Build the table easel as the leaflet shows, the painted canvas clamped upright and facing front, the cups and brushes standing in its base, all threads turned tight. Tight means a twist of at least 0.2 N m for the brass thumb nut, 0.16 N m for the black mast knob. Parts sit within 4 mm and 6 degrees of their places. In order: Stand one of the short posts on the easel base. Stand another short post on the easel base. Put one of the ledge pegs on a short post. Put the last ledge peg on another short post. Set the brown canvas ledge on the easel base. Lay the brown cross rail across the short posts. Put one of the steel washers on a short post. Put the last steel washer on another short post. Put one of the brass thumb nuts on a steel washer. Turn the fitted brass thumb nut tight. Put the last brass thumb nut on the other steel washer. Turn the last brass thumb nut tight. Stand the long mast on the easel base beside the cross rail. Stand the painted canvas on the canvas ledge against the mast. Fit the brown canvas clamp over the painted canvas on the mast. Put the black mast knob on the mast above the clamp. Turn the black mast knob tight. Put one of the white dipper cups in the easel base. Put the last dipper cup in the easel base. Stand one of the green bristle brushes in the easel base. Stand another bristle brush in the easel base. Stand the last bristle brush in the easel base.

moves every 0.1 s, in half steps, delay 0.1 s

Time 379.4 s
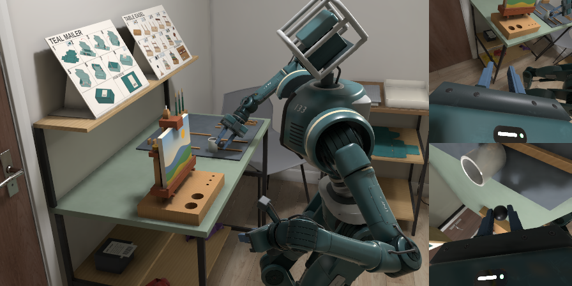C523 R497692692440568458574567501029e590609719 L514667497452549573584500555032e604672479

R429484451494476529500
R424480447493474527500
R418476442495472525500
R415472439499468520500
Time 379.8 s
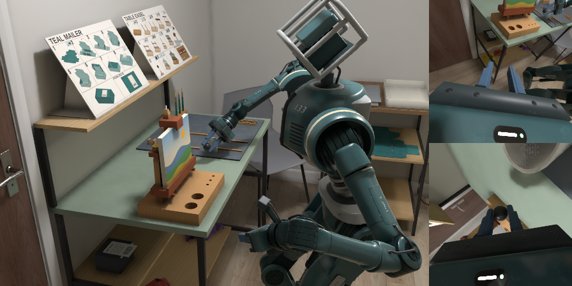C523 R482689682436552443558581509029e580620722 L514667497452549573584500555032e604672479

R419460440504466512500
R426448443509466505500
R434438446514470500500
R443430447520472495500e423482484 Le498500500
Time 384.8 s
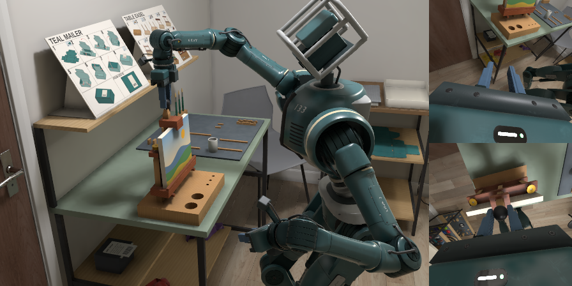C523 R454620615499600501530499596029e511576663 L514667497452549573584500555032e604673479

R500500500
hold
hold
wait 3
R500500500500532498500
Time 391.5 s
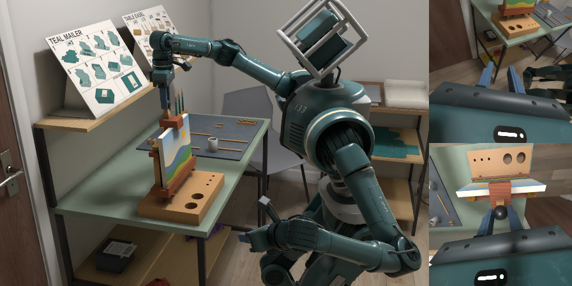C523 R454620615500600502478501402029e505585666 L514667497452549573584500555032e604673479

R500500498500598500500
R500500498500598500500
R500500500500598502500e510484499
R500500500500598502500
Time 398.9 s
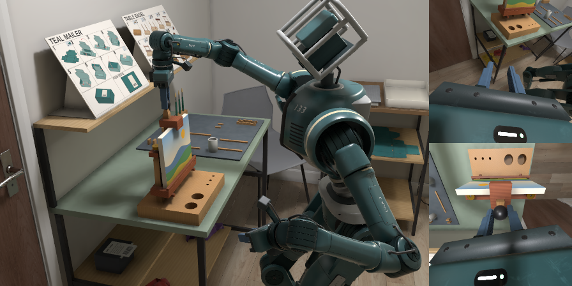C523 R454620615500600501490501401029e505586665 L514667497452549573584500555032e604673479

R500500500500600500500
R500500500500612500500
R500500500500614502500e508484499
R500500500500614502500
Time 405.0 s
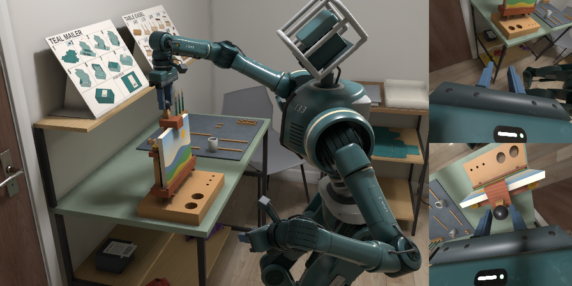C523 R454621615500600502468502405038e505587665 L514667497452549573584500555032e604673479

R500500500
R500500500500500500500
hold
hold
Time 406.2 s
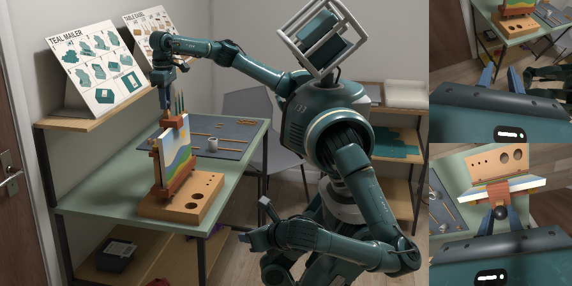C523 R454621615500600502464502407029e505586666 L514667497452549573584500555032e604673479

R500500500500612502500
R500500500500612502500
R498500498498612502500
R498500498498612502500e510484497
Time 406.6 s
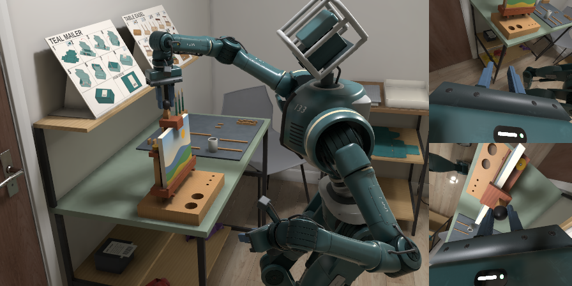C523 R454621615500600502408501462029e507583665 L514667497452549573584500555032e604673479

R498500498500612502500
R500500500500612502500
R500500500500612502500
R498500500501612504500
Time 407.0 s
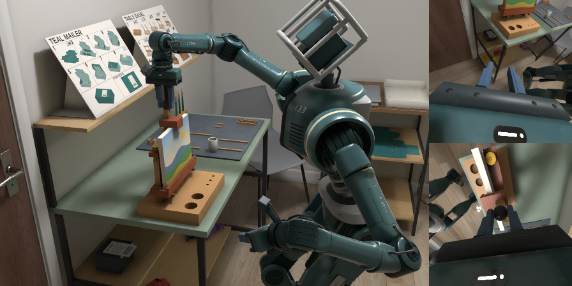C523 R454621615501600501409500542029e508580664 L514667497452549573584500555032e604673479

R498500498500594502500e510482497
R498500500500566502500
R500500500502562502500
R500500500502584502500
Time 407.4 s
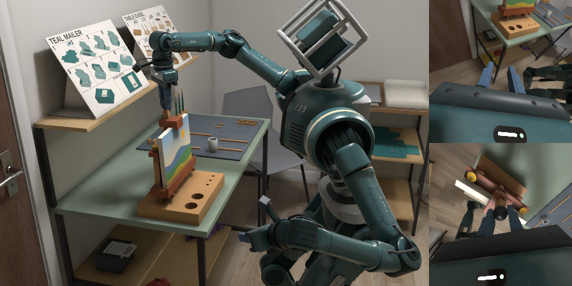C523 R454621615501600501454500589029e510577664 L514667497452549573584500555032e604672479

R500500500502604502500
R500500500502610502500
R500500500502612500500e512480486
R500500500500612500500
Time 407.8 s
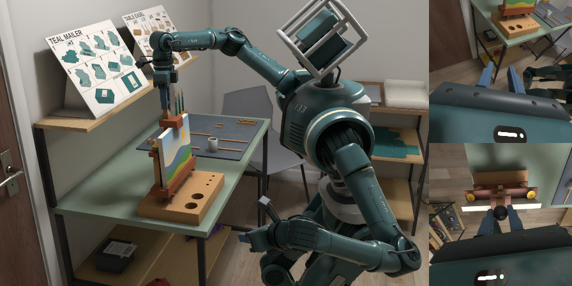C523 R454621615500600501522499598029e511575663 L514667497452549573584500555032e604673479

R500500500500612500500
R500500500500612500500
R500500500500612500500
R500500500500612500500e505492491
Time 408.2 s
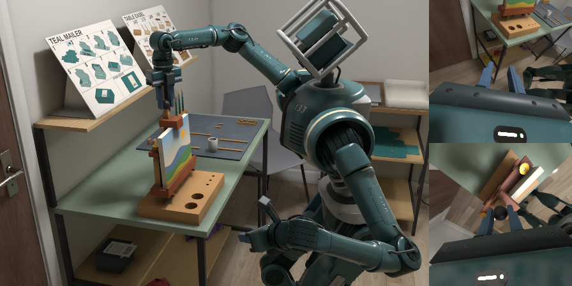C523 R454621615500600501586499551029e514571660 L514667497452549573584500555032e604673479

R500500500500612500500e500502498
R500500500500612500500
R500500500500588500500
R500500500500544500500
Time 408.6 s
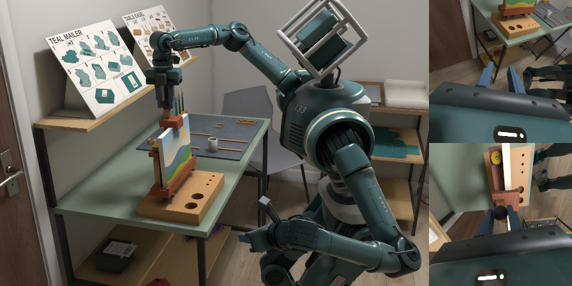C523 R454621615500600501596500472029e515570659 L514667497452549573584500555032e604673479

hold
hold
R500500500500500500510
R500500500500500500509
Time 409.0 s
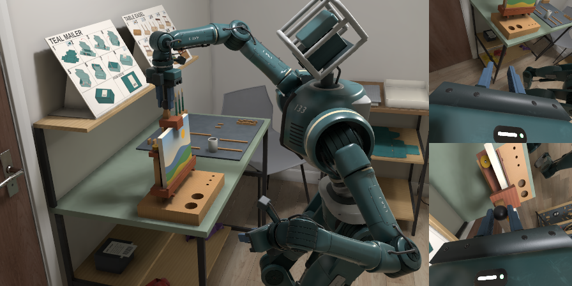C523 R454621615500600501589500454029e515569658 L514667497452549573584500555032e604673479

hold
hold
R500500500500492500500
R500500500500454500500
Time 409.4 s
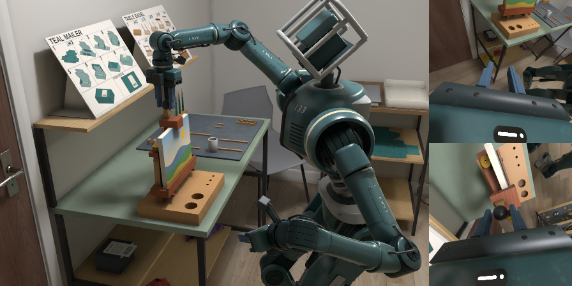C523 R454621615500600501589500454038e515569658 L514667497452549573584500555032e604673479

R500500500500414500500
R500500500502392500500
R500500500502388500500
R500500500500388498500
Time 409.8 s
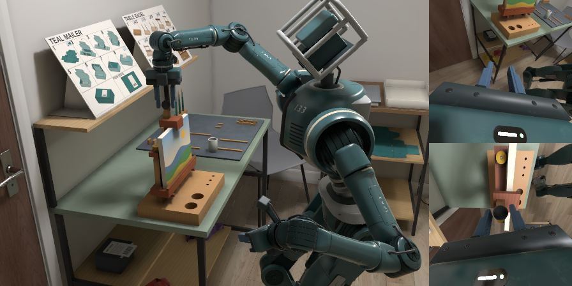C523 R454621615500600502600500504038e513572660 L514667497452549573584500555032e604673479

R500502500500388498500
R500500500500388500500
R500500500500388500500
R500500500500388500500
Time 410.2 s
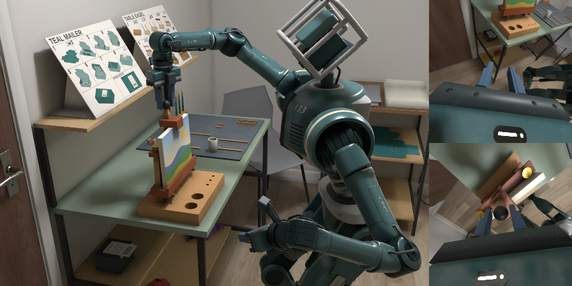C523 R454621615500600501565499576038e511576663 L514667497452549573584500555032e604673479

R500502502502388500500
R500500502502388500500e492510503
R500500500500388498500
R500500500500388498500
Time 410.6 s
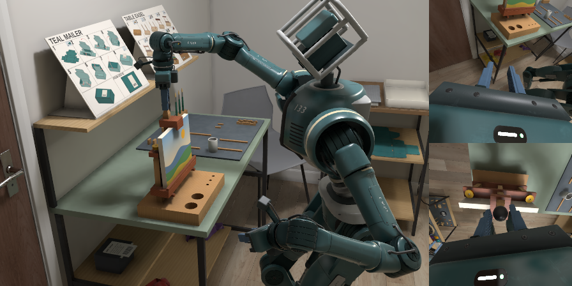C523 R454621615500600502489498599038e509579664 L514667497452549573584500555032e604673479

R498502500500388500500
R500500500500388500500
R500500500500388500500e494508501
R500500500500388500500
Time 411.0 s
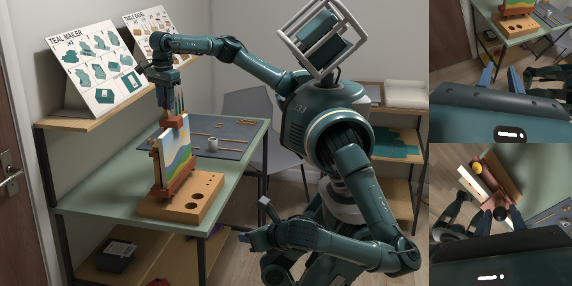C523 R454621615500600501420499559038e507583665 L514667497452549573584500555032e604673479

R500500500502388498500
R500500500502388498500
R500500500500388500500
R500500500500388500500
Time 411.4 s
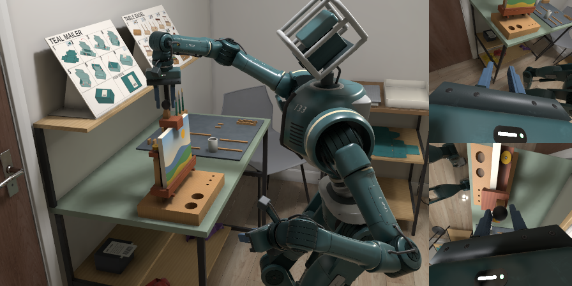C523 R454621615500600502402501482038e506585665 L514667497452549573584500555032e604673479

R500500500500388498500e498506500
R500500500502388498500
R500500500500396500500e502496500
R500500500500434500500
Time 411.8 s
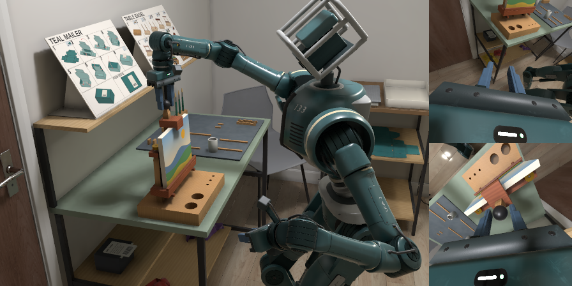C523 R454621615500600502446501416038e505587665 L514667497452549573584500555032e604673479

R500500502500474500500
R500500500
hold
R500500500500502500462
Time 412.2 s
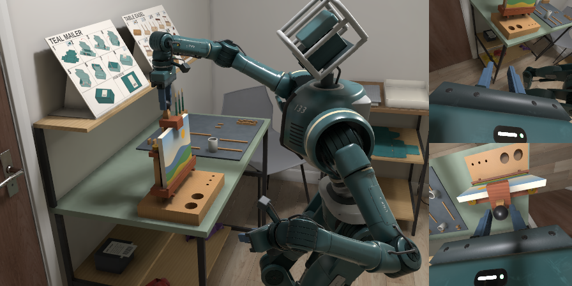C523 R454621615500600501474501403038e505586666 L514667497452549573584500555032e604673479

hold
hold
R500500500
R500500500500508500500
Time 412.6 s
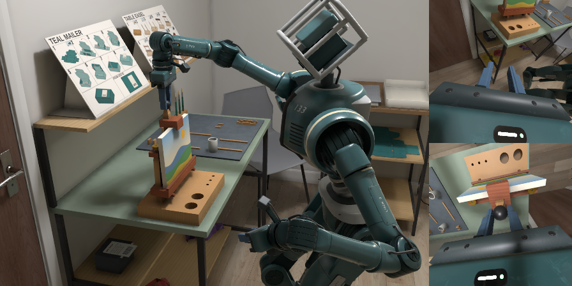C523 R454621615500600501473501404029e505586666 L514667497452549573584500555032e604673479

R500500500500544500500
R500500500500584500500e506486497
R500500500500604500500
R500500500500608502500
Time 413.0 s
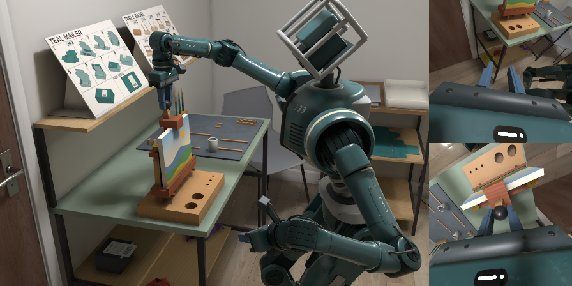C523 R454621615500600501445501417029e506585665 L514667497452549573584500555032e604673479

R500500500500610502500
R500500498500610502500
R500500498500610502500e510482497
R498500500500608502500
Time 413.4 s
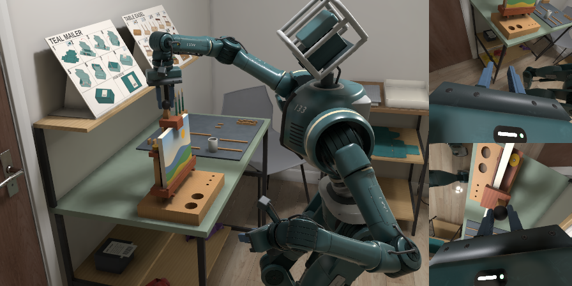C523 R454621615500600502402501481029e507583665 L514667497452549573584500555032e604673479

R498500500500608502500
R498500500500610502500
R500498498500610502500
R500500498501604504500e511480494
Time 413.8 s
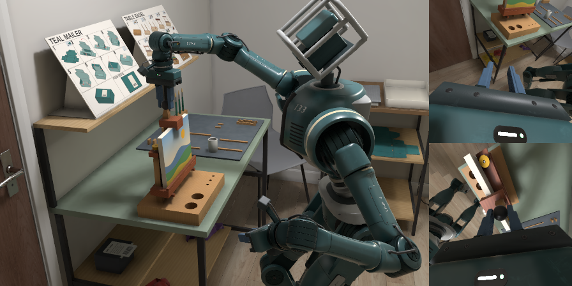C523 R454621615501600501418500557029e508580664 L514667497452549573584500555032e604673479

R498500500501580504500
R496500501500558502500
R494500501502570500500
R496500501502594502500
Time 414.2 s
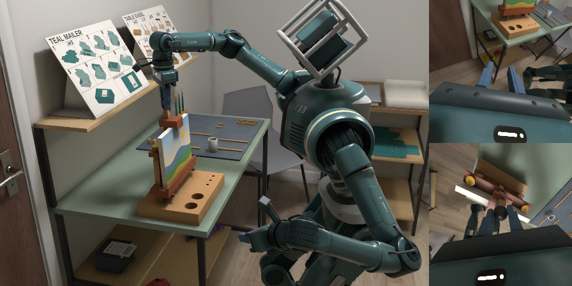C523 R454621615500600501465499594029e510577664 L514667497452549573584500555032e604673479

R500500500502606502500
R500500500500608502500e511480492
R500500500500608500500
R500500500500608500500
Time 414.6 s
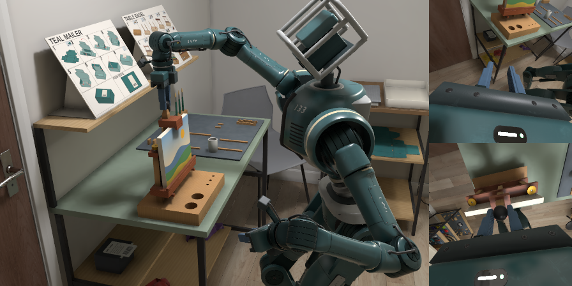C523 R453621615500600501536499593029e511574662 L514667497452549573584500555032e604673479

R500500500500610500500
R500500500500610500500
R500500500500610502500
R500500500500608502500e507490495
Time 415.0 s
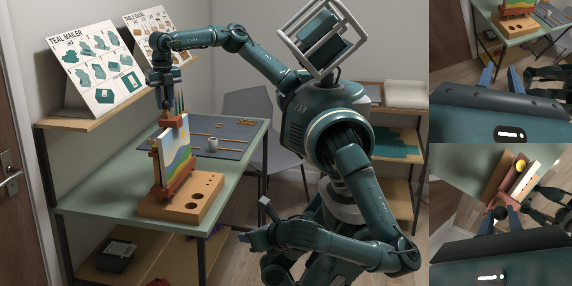C523 R453621615500600502592499539029e513571660 L514667497452549573584500555032e604673479

R498500500498608502500
R498500500498602502500
R498500498500566502500
hold
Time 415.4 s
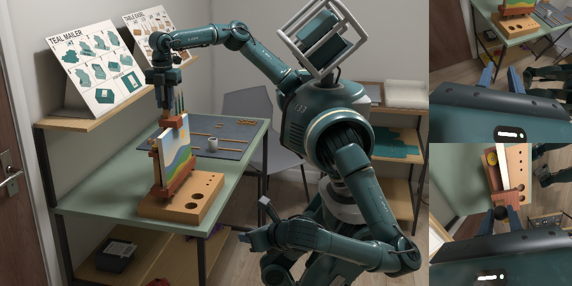C523 R453621615501600501593500463029e515569658 L514667497452549573584500555032e604673479

R498500500500504502500
hold
hold
R500500500500500502510
